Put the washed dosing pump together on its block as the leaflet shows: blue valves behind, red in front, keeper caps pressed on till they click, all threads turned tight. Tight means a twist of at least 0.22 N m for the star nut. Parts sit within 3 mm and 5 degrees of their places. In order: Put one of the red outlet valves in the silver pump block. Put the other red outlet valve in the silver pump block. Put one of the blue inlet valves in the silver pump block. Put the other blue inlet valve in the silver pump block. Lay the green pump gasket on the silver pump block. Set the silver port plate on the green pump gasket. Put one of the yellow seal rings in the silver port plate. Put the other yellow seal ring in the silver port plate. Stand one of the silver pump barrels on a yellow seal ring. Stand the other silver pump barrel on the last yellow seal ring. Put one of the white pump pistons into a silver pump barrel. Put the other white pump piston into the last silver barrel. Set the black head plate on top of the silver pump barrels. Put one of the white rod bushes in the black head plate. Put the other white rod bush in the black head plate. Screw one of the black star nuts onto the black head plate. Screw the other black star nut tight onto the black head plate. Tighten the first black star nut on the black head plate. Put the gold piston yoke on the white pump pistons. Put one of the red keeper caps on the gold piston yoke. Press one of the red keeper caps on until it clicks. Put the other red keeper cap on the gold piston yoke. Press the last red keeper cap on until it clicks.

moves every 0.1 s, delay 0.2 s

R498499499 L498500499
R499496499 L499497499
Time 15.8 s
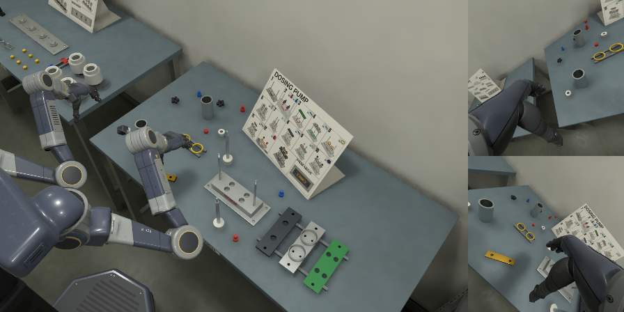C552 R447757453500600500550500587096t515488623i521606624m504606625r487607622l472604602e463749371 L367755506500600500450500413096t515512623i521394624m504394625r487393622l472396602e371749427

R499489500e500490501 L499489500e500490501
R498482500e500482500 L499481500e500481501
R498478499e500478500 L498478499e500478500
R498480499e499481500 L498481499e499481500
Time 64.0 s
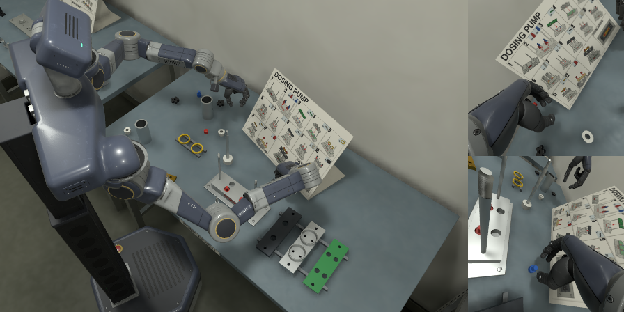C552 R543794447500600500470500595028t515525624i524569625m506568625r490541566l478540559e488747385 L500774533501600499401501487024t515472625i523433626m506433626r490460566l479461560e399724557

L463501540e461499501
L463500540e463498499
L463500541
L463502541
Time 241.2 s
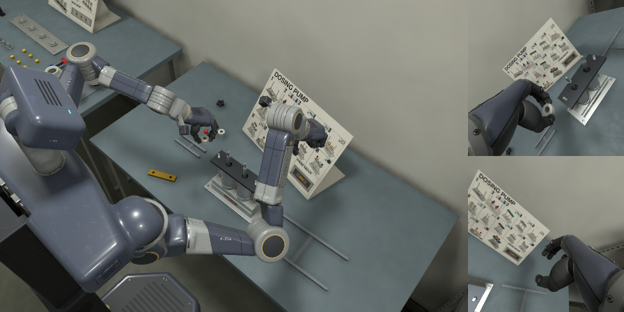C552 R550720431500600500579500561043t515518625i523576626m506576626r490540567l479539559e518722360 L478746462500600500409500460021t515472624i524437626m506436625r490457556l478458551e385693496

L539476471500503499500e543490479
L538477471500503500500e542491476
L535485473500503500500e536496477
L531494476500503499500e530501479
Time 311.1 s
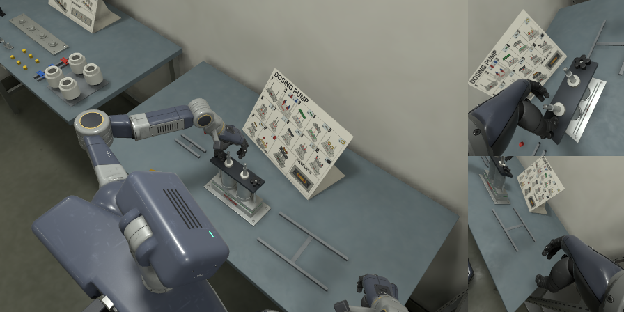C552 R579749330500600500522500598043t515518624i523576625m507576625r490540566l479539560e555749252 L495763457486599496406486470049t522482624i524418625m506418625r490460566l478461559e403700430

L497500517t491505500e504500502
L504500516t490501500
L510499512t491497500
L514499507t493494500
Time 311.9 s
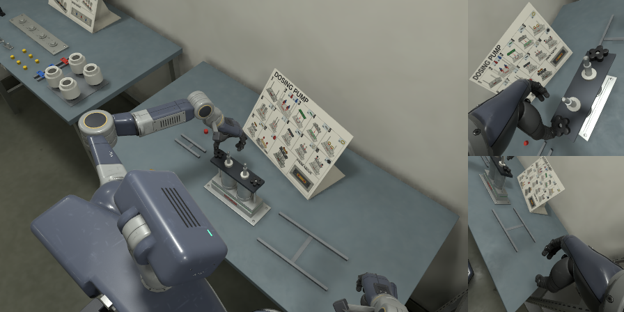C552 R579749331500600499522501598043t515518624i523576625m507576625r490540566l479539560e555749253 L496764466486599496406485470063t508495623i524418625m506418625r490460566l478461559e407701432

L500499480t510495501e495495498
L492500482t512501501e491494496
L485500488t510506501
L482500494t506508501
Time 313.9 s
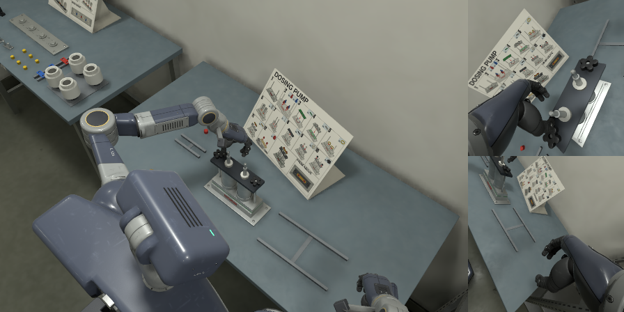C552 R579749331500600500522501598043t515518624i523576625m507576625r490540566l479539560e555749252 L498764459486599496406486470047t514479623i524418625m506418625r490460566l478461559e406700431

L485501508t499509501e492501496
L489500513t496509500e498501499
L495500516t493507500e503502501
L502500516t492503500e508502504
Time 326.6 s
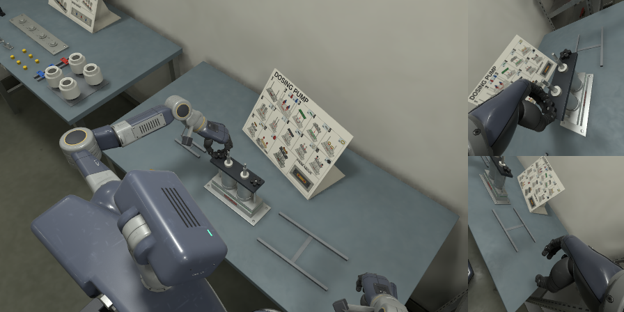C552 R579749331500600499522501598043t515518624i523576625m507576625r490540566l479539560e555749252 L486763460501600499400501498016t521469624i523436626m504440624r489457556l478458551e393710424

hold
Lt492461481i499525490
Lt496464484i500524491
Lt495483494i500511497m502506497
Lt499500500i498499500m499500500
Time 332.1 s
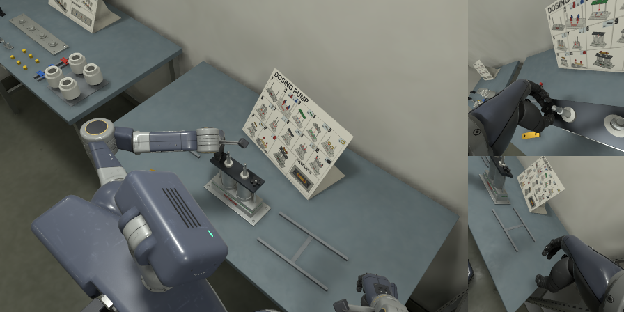C552 R579749331500600500522501598043t515518624i523576625m507576625r490540566l479539560e555749252 L486763459499600500493500400020t515471624i524434625m505437624r490460563l479461557e405708431

Lr500500497l501499498
L500499500500504500500l500500498e496497499
L500499500500513500500r500499497l500500498e487496495
L500499500500520499500t502471488i497515495m500514494l500500498
L500499500500523499500t501468486i497517494m500515493r500499498l500499498
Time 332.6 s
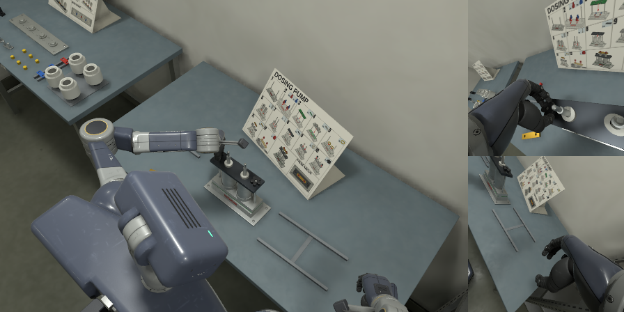C552 R579749331500600500522501598043t515518624i523576625m507576625r490540566l479539560e555749252 L486763459499600500490500400019t516470624i525435625m505437624r490460560l479460554e405708430

L501499500500524499500t500465483i496518493m500516492r500499498e483495490
L501499499500524500500t497465483m501514493l500499499
L502498498500522500500t495463482i497521492m501515493r500499499
L502498498500516499500t492464483r500498499
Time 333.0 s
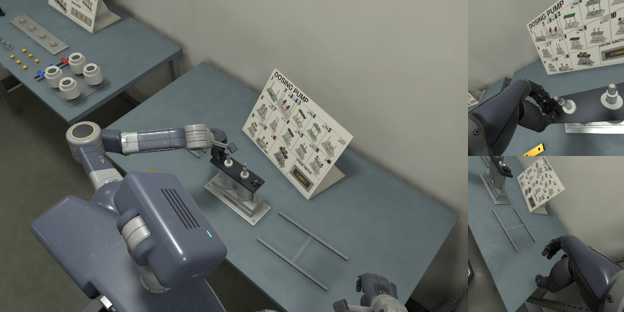C552 R579749331500600500522501598043t515518624i523576625m507576625r490540566l479539560e555749252 L486763459500600500460500408016t523469623i524435625m504441624r490459557l478459552e396707426

L502498498500511499500
L502498498500510499500t490463482i497522492
L503498498500510500500
L503498497500509500500
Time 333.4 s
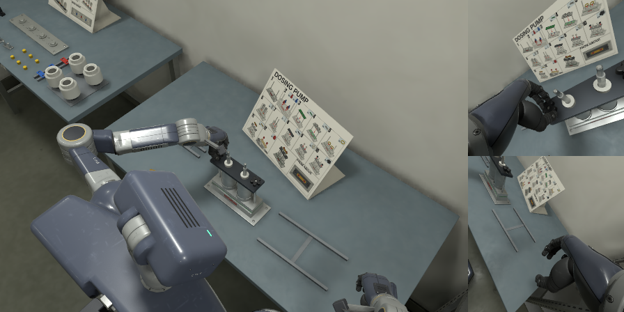C552 R579749331500600499522501598043t515518624i523576625m507576625r490540566l479539560e555749252 L485763460500600500440499420015t525469623i524435625m504442624r490457556l478459551e392706424

L502499497500512499500t488463482m501515493
L500499499500500500500
Lt487463482
Lt487462481
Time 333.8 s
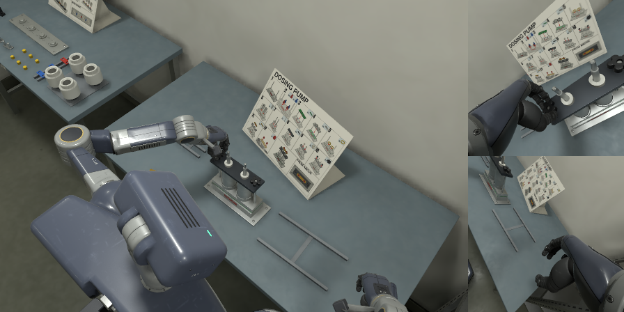C552 R579749331500600499522501598043t515518624i523576625m507576625r490540566l479539560e555749252 L486763460500600500430500428015t525469623i523435625m504442624r490457556l478459551e391706422

hold
hold
Lt492464484i497520494m500515493
Lt495484495i499509498m500507497
Lt500501500i500500499m501500500
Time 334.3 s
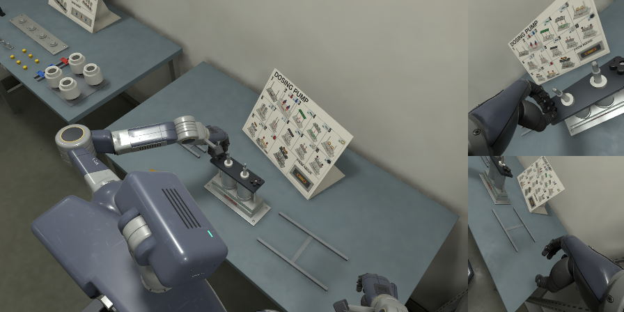C552 R579749331500600500522501598043t515518624i523576625m507576625r490540566l479539560e555749252 L486763460499600500435499424016t523469624i524435625m505441624r490457556l478459551e391706423

Lt500502500i500498500m501498500
Lt499502500i500497500m500497500
Lt498503500i499496500m500496500
Lt495509500i499491499m500487500r500501502l500501502
Lt492512500i499488499m501483500r500502506l501502505
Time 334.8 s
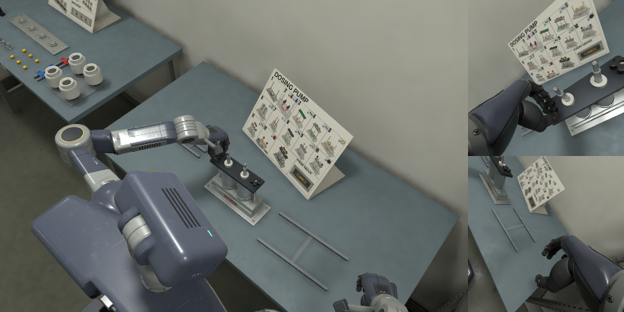C552 R579749331500600499522501598043t515518624i523576625m507576625r490540566l479539560e555749252 L485763460499600500434499425021t525472624i524433626m505439625r490457556l478459551e391706423

Lt492508500i500493500m502483500r500501504l500501504
Lt495503500i500500501m502494500r500503504
Lt498499500m501501500r500502504l500500502
Lm500504501
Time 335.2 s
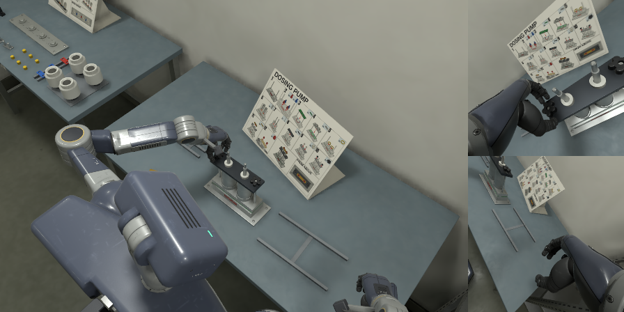C552 R579749331500600500522501598043t515518624i523576625m507576625r490540566l479539560e555749252 L486763460499600500434499425043t519482624i523422625m505425625r490458560l479460554e391706423

hold
Lr500500502l500500502
hold
Lr500499501
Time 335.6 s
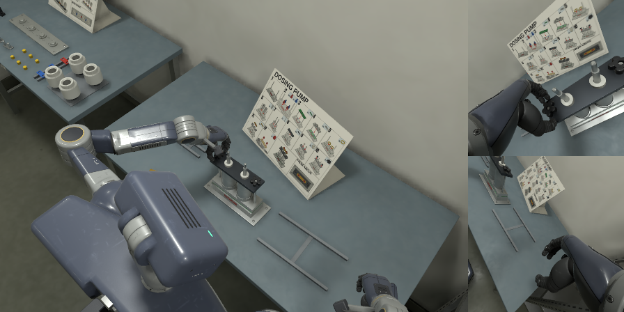C552 R579749331500600500522501598043t515518624i523576625m507576625r490540566l479539560e555749252 L486763460499600500434499425043t515482624i523424626m506424625r490460564l478460557e391706423

R504498503 L499495499l501501501
R510497508 L499488499
R513497511 L500485499
R514497511 L500486499500501500500
R510497507 L501488499500504500500
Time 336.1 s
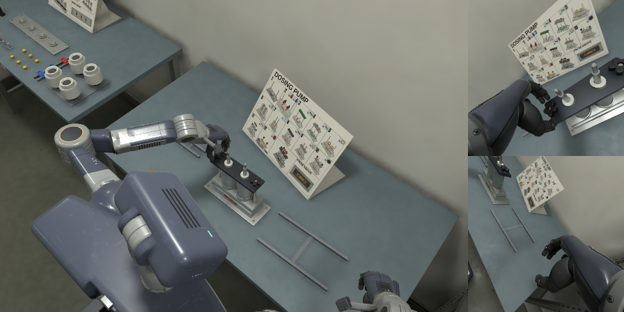C552 R581748333499600499522501598043t515518624i523576625m507576625r490540566l479539560e558748253 L486760459499600500434499425042t515482624i523424626m506425625r490460566l479461559e391705423

R503498502 L502490499500506500500
L507489498500509499500e504494503
L513486498500511499500
L514487498501510499500
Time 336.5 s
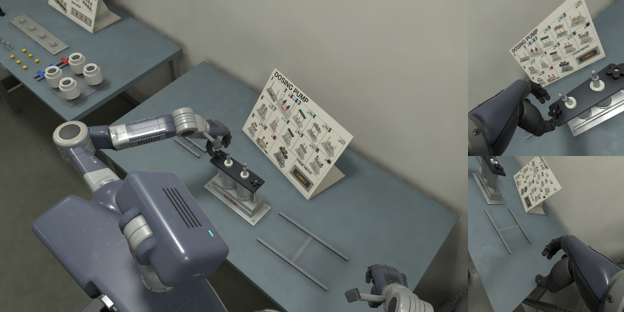C552 R586747336499600499522501598043t515518624i523576625m507576625r490540566l479539560e562746256 L486755459499600500430499429042t515482624i523424626m506425625r490460566l479461559e391703423

L513491498500507500500
L508495499500504500500
hold
hold
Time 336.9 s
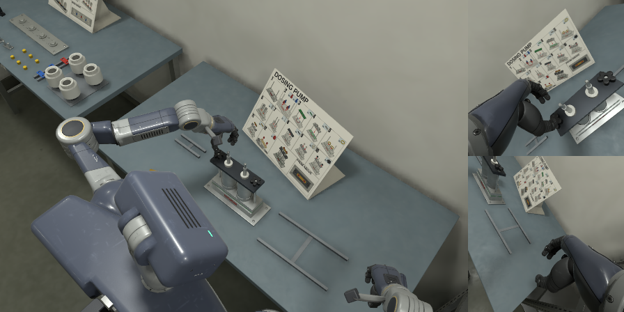C552 R585747336500600500522501598043t515518624i523576625m507576625r490540566l479539560e561746256 L492751459500600500421500439042t515482624i523424626m506425625r490460566l479461559e394701425

hold
hold
hold
hold
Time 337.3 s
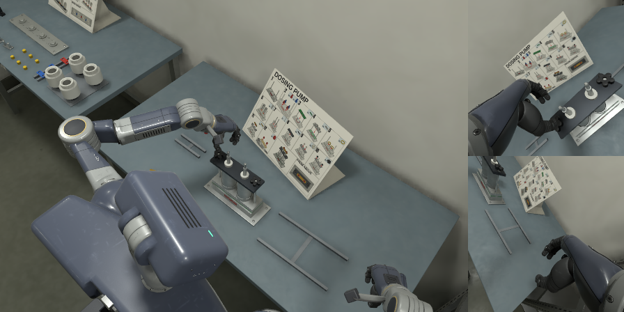C552 R585747336500600500522501598043t515518624i523576625m507576625r490540566l479539560e561746256 L493750459500600500420500440042t515482624i523424626m506425625r490460566l479461559e395701426

L499500499
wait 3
B500503500
B500509500
B500517500
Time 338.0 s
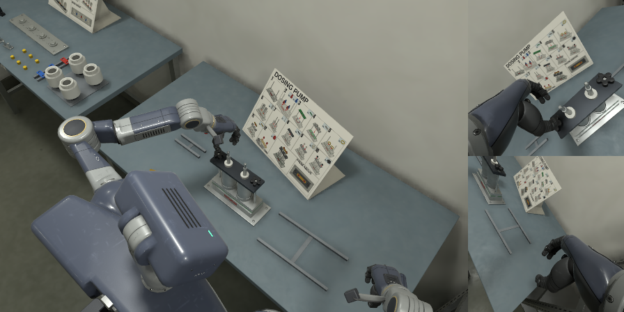C552 R585747336500600500522501598043t515518624i523576625m507576625r490540566l479539560e561746256 L493750459500600500420500440042t515482624i523424626m506425625r490460566l479461559e395701426

B500526500
B500534501
B500541501
B499547501
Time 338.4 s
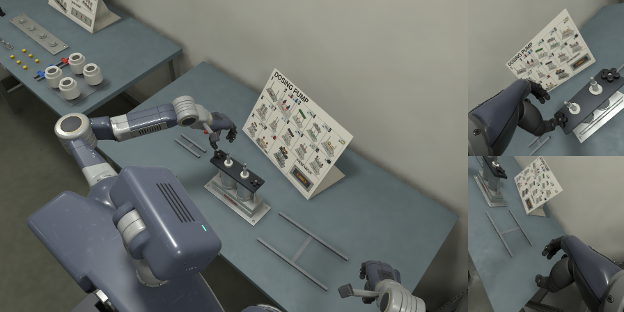C552 R581748340499600500522500598043t515518624i523576625m507576625r490540566l479539560e556746260 L489750463499600501420500440042t515482624i523424626m506425625r490460566l479461559e390701430

B499552500
B500557500
B500561501
B500565501
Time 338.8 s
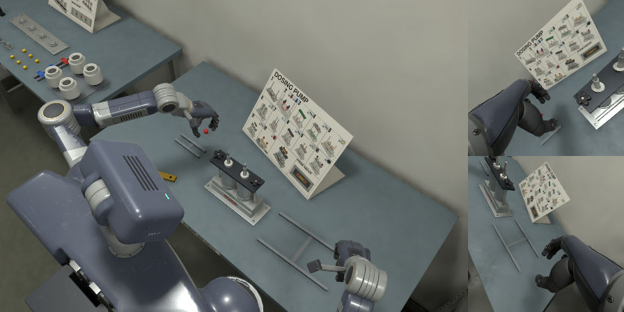C552 R566747354500600500521501598043t515518624i523576625m507576625r490540566l479539560e542746274 L473750477500600500420500440042t515482624i523424626m506425625r490460566l479461559e375701443

B500567501
B500568501
B499567501
B499566501
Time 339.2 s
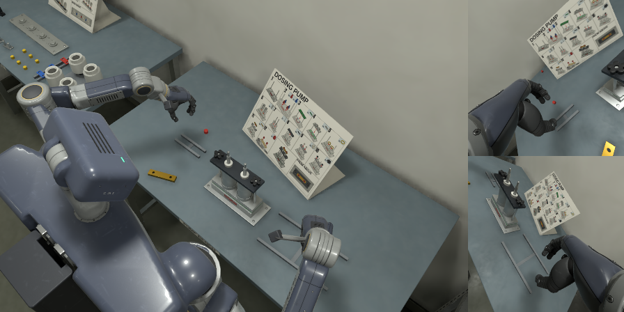C552 R545747373499600500521500598043t515518624i523576625m507576625r490540566l479539560e521746293 L452750496500600500420500440042t515482624i523424626m506425625r490460566l479461559e354701462

L500499498 B500564501
B500561500
B500557500
B500552501
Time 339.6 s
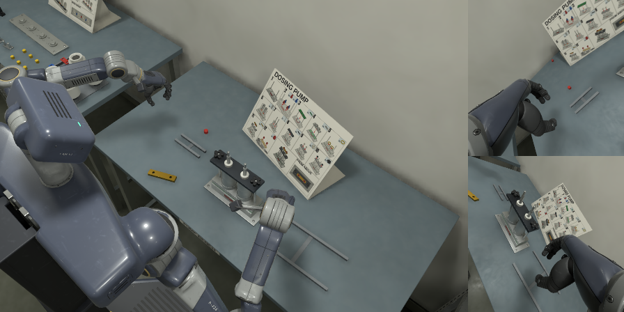C552 R523747393500600500521501598043t515518624i523576625m507576625r490540566l479539560e500746312 L429750515500600500420500440042t515482624i523424626m506425625r490460566l479461559e332701481

B500546501
B500540500
B500533500
B500525500
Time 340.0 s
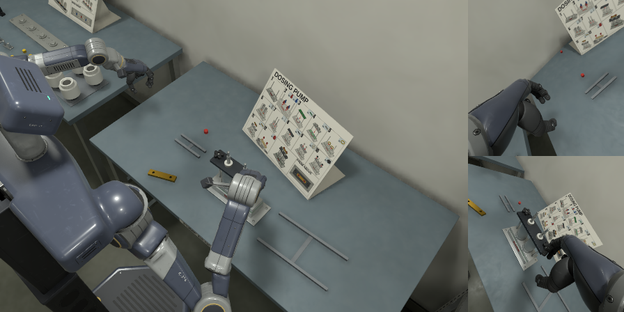C552 R505747409500600499521501598043t515518624i523576625m507576625r490540566l479539560e483746328 L412751531500600500420500439042t515482624i523424626m506425625r490460566l479461559e315701496

B499516500
B499508500
hold
hold
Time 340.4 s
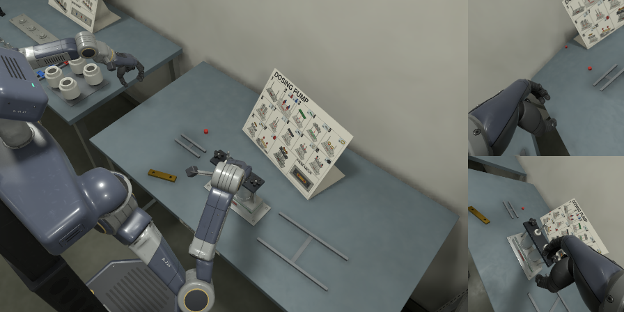C552 R497747417500600499521501598043t515518624i523576625m507576625r490540566l479539560e474746335 L403751539500600500420500439042t515482624i523424626m506425625r490460566l479461559e306701504

hold
hold
hold
hold
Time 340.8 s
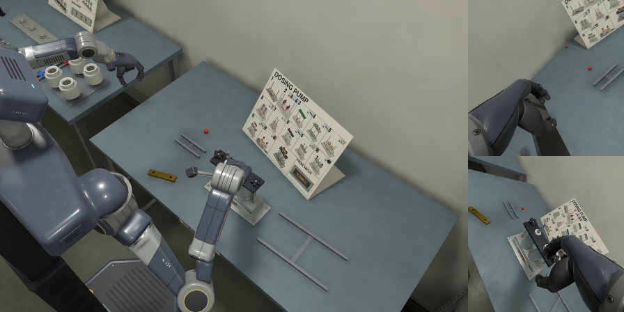C552 R497747416499600500521500598043t515518624i523576625m507576625r490540566l479539560e474746336 L404750538500600500420500439042t515482624i523424626m506425625r490460566l479461559e306701504

hold
hold
R501499499 Li500503499m500501500
R505496503 Lt500496500i500505499m500505500
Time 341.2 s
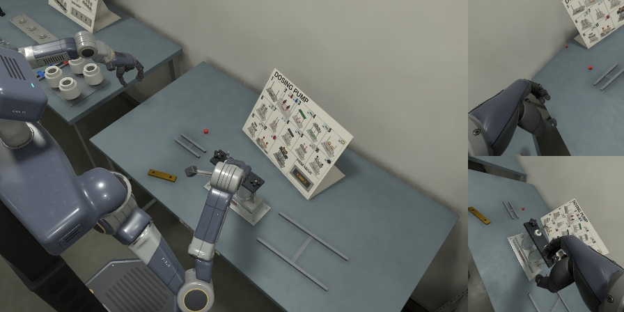C552 R497747416500600499521501598043t515518624i523576625m507576625r490540566l479539560e474746336 L403750539500600500420500439042t515482624i523424626m506425625r490460566l479461559e306701504

R510492507
R518486513 Lt499496500
R525482518 Lt500492499i500503500m500504499
R529484521 Lt500498500i500501500m500501500
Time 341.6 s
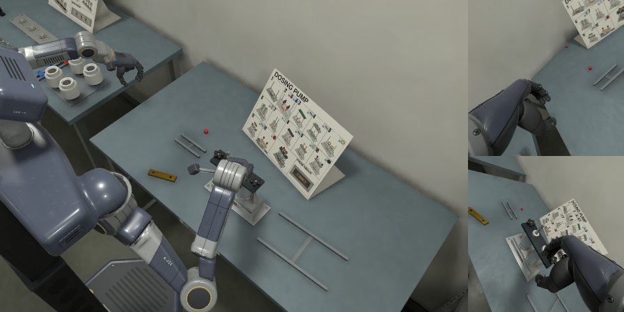C552 R499746418500600499521501598043t515518624i523576625m507576625r490540566l479539560e476744337 L403750538500600500420500439036t516479624i523429625m506429625r490460566l479461559e306701504

R530490521 Lt501493499i500503500m500504499
R525503517501501499500e511490514 Lt500503500i500499500m500498500
R517515512
R509527506 Lt499504501
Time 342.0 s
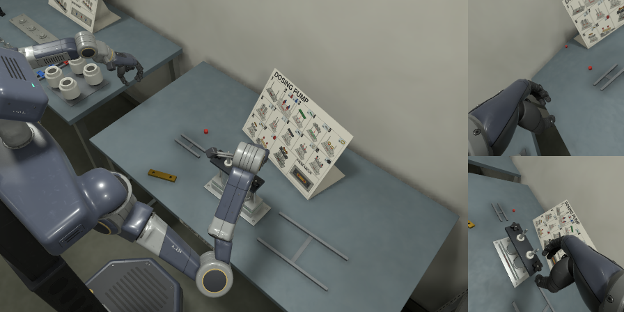C552 R512740427499600499521501598043t515518624i523576625m507576625r490540566l479539560e486735345 L403750539500600500420500439028t515474624i523431625m506432625r490460566l479461559e306701504

R504532503
R502527500
R500518499
R499509499
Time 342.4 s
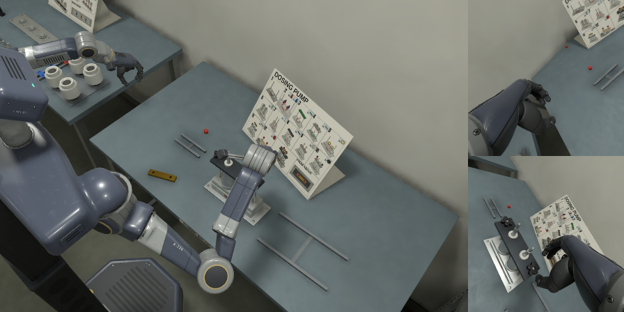C552 R517750431500600500521500598043t515518624i523576625m507576625r490540566l479539560e484740347 L403750539500600500420500439032t515477624i523430625m506429625r490460566l479461559e305701504

hold
hold
hold
hold
hold
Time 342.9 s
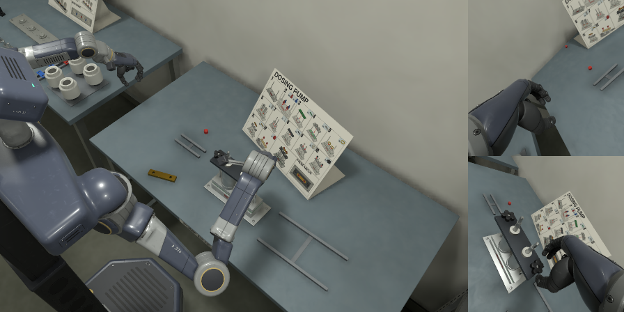C552 R517755431500600500522500598043t515518624i523576625m507576625r490540566l479539560e482743346 L403750539500600500420500439032t515477624i523430625m506429625r490460566l479461559e306701504

hold
R499500499500514500500
R499500499500528500500e496504498
R499499499500533500500
R499499499500534500500
R499499500500534500500
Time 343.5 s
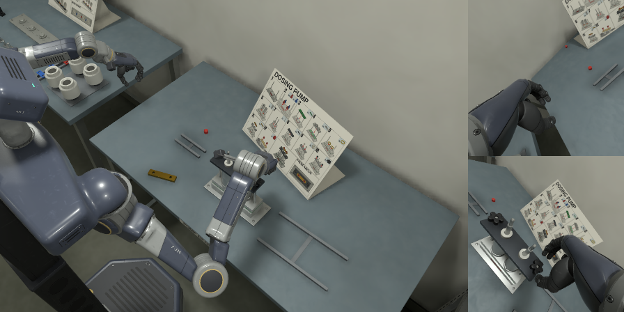C552 R517755431500600500547500588043t515518624i523576625m507576625r490540566l479539560e481744346 L403750539500600500420500439032t515477624i523430625m506429625r490460566l479461559e306701504

R499501500500531500500
R499508500500519500500e501503507
R498515500
R499517499500501500500
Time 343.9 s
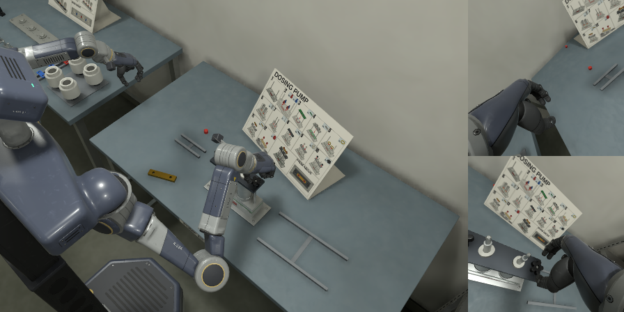C552 R517756431500600500581500558043t515518624i523576625m507576625r490540566l479539560e481746350 L403750539500600500420500439032t515477624i523430625m506429625r490460566l479461559e306701504

R499515499
R499509499
hold
hold
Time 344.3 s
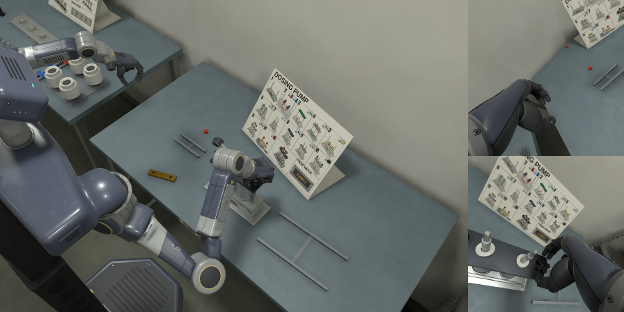C552 R517762431500600500583500556043t515518624i523576625m507576625r490540566l479539560e479749349 L403750538500600500420500439032t515477624i523430625m506429625r490460566l479461559e306701504

hold
R501499500499500501500t500493500i500506500m500506500
R503500501498500503500
R504501502497500504500
R504502502497500504500
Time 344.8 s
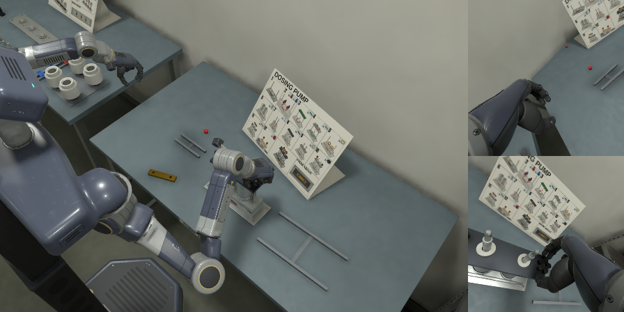C552 R517763431499600499583501556046t515516624i524577625m507578625r490540566l479539560e479749350 L403750539500600500420500439032t515477624i523430625m506429625r490460566l479461559e306701504

R504501502497500505500
R503501501497500505500
R502500501497500504500
R502500501
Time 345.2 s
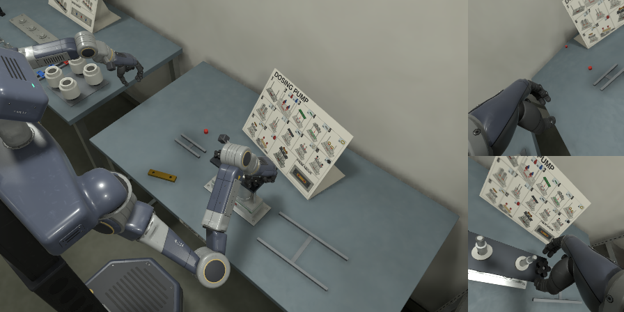C552 R519764432492600495582509556056t515511624i524582625m507582625r490540566l479539560e482746353 L403750539500600500420500439032t515477624i523430625m506429625r490460566l479461559e306701504

R502500502
R501500503
R500500504
R499499504
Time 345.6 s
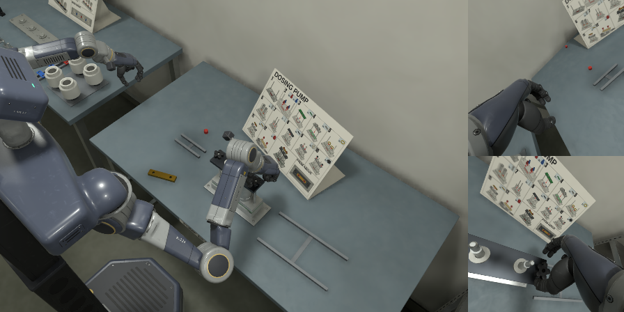C552 R520764433488599492582514555056t515511624i524582625m507582625r490540566l479539560e484745355 L403750539500600500420500439032t515477624i523430625m506429625r490460566l479461559e306701504

R499499505t501502501
R499500506
R500500507t503504501
R501500506t505506500
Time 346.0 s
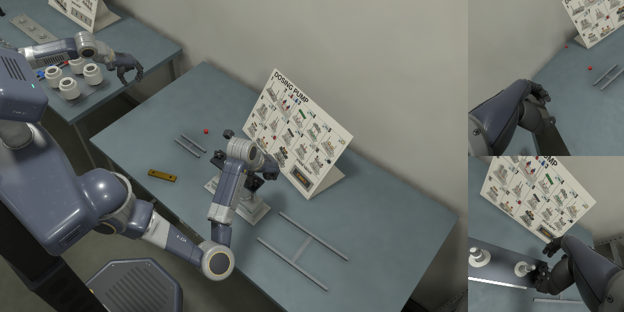C552 R520764435488599492582514555059t512508624i524582625m507582625r490540566l479539560e485744356 L403750538500600500420500439032t515477624i523430625m506429625r490460566l479461559e306701504

R502500506t507509500
R502500507t508511500
R499500500500500500500t509514501
R498499498t510517500
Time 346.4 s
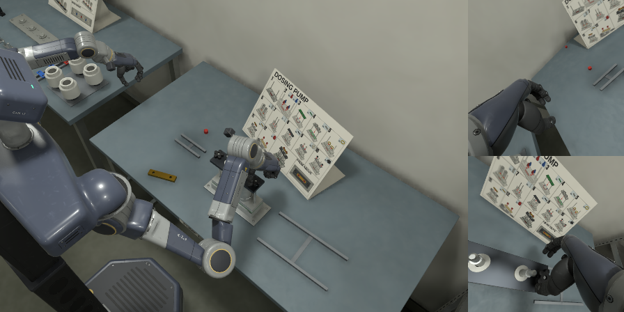C552 R521764436488599492582514556064t510503624i524582625m507582625r490540566l479539560e486744358 L403750538500600500420500439032t515477624i523430625m506429625r490460566l479461559e306701504

Rt509517500
Rt508516499
Rt508517499
hold
